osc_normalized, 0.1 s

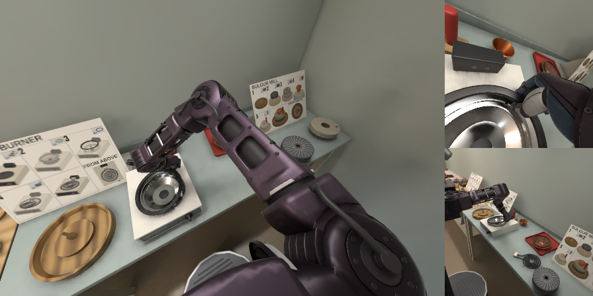R 519 -11 99, -8 8 -99, 71 -70 -11, 2, tips 13 32 104, 19 47 104, 6 46 103, -9 36 47, -18 35 43. Base. Head -29 49. Camera 120 -38 635, 58 -32 -75, -48 -88 0

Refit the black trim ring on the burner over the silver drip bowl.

[0.004, -0.005, 0.001, 0.000, 0.000, 0.000, 0.06, 0.000, -0.057, 0.001, 0.000, 0.029, 0.002, 0.000, 0.033, 0.005, 0.000, -0.003, 0.013, 0.003, -0.006, 0.010, 0.000, 0.000, 0.000, 0.000, 0.000]
